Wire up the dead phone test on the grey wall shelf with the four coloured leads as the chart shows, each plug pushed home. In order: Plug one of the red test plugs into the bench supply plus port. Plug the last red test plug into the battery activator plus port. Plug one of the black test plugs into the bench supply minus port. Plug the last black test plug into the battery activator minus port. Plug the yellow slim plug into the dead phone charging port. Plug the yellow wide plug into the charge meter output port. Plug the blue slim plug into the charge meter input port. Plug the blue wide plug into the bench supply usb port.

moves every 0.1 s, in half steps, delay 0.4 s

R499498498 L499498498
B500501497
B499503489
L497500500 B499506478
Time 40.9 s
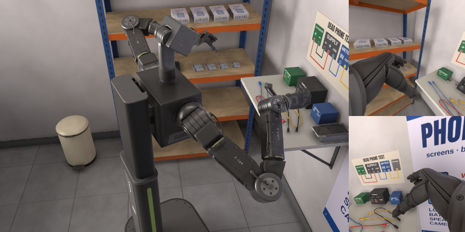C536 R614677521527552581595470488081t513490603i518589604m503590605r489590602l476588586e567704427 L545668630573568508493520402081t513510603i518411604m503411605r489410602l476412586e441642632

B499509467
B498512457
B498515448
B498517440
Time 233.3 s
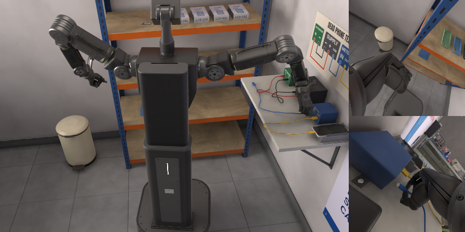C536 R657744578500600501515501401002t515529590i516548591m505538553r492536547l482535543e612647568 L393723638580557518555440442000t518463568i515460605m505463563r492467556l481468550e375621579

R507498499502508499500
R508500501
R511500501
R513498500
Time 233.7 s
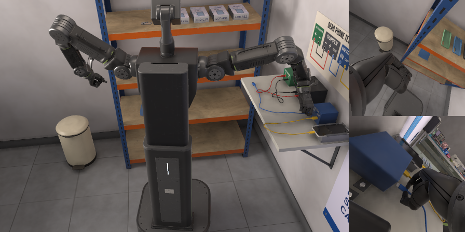C536 R658744579500600503509503400001t515529590i516548591m505538553r492536547l482535543e612648568 L393723638580557518555440442000t518463568i515460605m505463563r492467556l481468550e375621579

R511498501
R508498501
hold
hold
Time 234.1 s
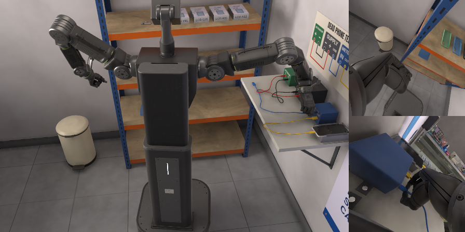C536 R660744579501600504505504400002t515529590i516548591m505538553r492536547l482535543e612650568 L393723638580557518555440442000t518463568i515460605m505463563r492467556l481468550e375621579

hold
hold
hold
Rt504517490i503484490
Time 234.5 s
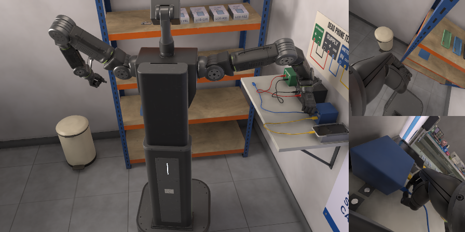C536 R661744579501600504505504400002t513529590i515548591m505538553r492536547l482535543e613651568 L392723638580557518555440442000t518463568i515460605m505463563r492467556l481468550e375621579

R506500501t506522484i505480484
R506502501500502500500t506523484
R508502501t506524483i505478483
hold
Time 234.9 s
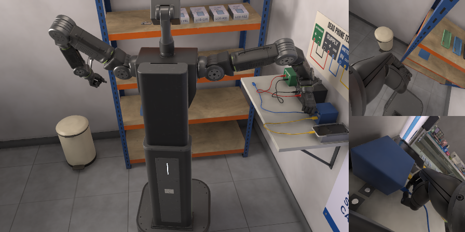C536 R661744579501600504505504400002t513529590i515548591m505538553r492536547l482535543e613651568 L393723638580557518555440442000t518463568i515460605m505463563r492467556l481468550e375621579

hold
hold
hold
R500502500t506522485i505480485
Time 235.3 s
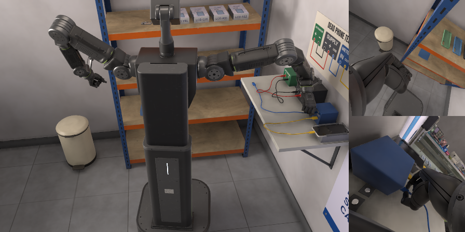C536 R662744579501600504505504400001t513529591i515548591m505538553r492536547l482535543e613651569 L392723638580557518555440442000t518463568i515460605m505463563r492467556l481468550e375621579

R492500499503500500500t506520487i504481487
R489500499504502499500t506519488i504483488
R490498497506504501500t504518488
R492496496507504499500t503518489i503485490
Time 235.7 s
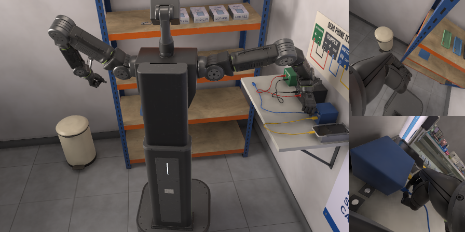C536 R662744579501600504504504400001t513529591i515548591m505538553r492536547l482535543e613652569 L392723638580557518555440442000t518463568i515460605m505463563r492467556l481468550e375621579

R495496497507504499500
R495496497507504499500t503517489i503487492
R496496498508504501500t502518488
R496496498508502501500i502491496
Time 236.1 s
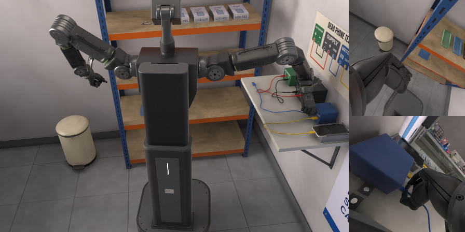C536 R661744579501600506504506400002t515528592i516547591m505538553r492536547l482535543e612650568 L393723638580557518555440442000t518463568i515460605m505463563r492467556l481468550e375621579

R496496498507502499500i501495500
Rt501516490i500498505
hold
Rt501516489i499498504
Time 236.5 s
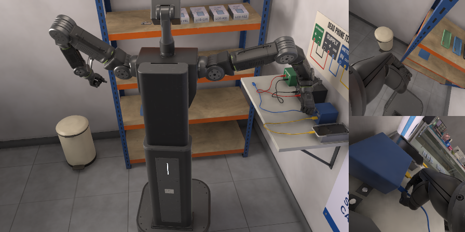C536 R660744579502599510501510401000t516527593i517542586m505538553r492536547l482535543e612648567 L393723638580557518555440442000t518463568i515460605m505463563r492467556l481468550e375621579

Rt502520487i500495502
hold
Rt503521487i501495502m500500501
Rt500503498i498509509m500499504r500499503l501499503
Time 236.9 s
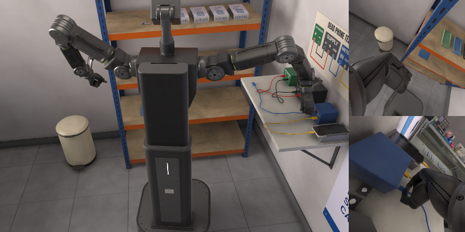C536 R660743579502599513500513401000t515530594i518536583m505538553r492536547l482535543e611647566 L393723638580557518555440442000t518463568i515460605m505463563r492467556l481468550e375621579

Rm500499506r500499505l501498504
Rm500499506r500499506l501498505
Ri498507507m500500505l500499504
Rr500499503
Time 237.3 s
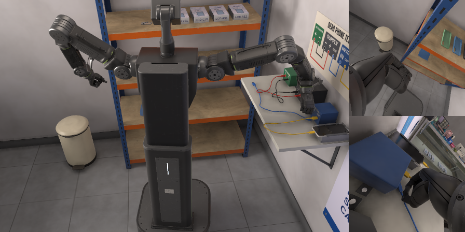C536 R660743579502599513500513401000t514534593i518533583m505538553r492536547l482535543e611647566 L393723638580557518555440442000t518463568i515460605m505463563r492467556l481468550e375621579

Rm500500502l500500502
hold
Rm500500501r500500501
hold
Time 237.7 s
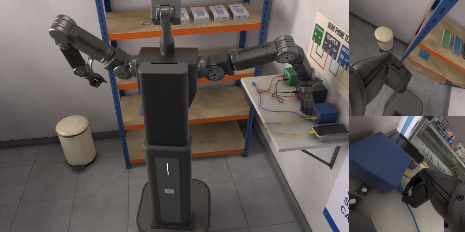C536 R659743579502599513500513401000t513533594i518535585m505536560r492534553l482533548e611647566 L393723638580557518555440442000t518463568i515460605m505463563r492467556l481468550e375621579

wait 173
R481492508498502497500t502503497i498508507
R461486516495506491500t502499497i498512507
R436480526492510486500t502494497i497517507
R419476534492514483500t502491498i497519507
R409484537489516483500t501493498i498513504
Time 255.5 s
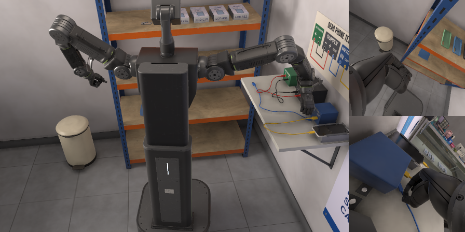C536 R659743579502599513500513401000t513533594i518535585m506536562r492534555l482533550e611647566 L393723638580557518555440442000t518463568i515460605m505463563r492467556l481468550e375621579

R406494539489516483500t500496499
R409508540488516482500e498492540
R410520538491514482500e501500558
R413528536489514483500e502506570
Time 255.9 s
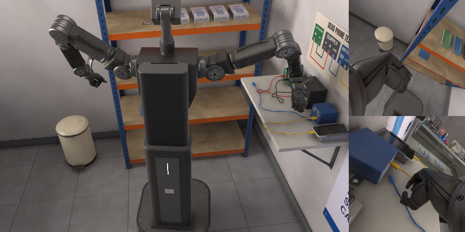C536 R649740583511599508495509401005t515527592i515552592m506536562r492534555l482533550e609641568 L393723638580557518555440442000t518463568i515460605m505463563r492467556l481468550e375621579

R419534534490514485500e502516573
R439540523494510489500e506530556
R462544513498506494500
R481540505499504498500
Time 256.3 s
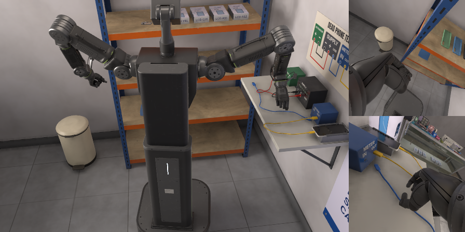C536 R634742590523597500487503401009t515524591i515554592m506536562r492534555l482533550e608639574 L393723638580557518555440442000t518463568i515460605m505463563r492467556l481468550e375621579

R493532501e509528511
R499520498e503514510
hold
hold
